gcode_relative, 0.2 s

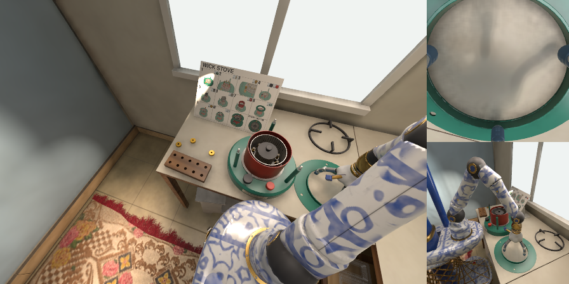R 410 -235 839, 0 0 -100, 99 -10 0, 135, tips 0 -76 147, 65 38 147, -65 37 147. Base. Camera 35 174 1514, 53 18 -83, 32 -95 -1

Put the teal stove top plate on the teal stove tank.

G91 G1 X-0.2 Y-1.2 Z-11.5 A0.0 B0.0 C0.0 S135.3
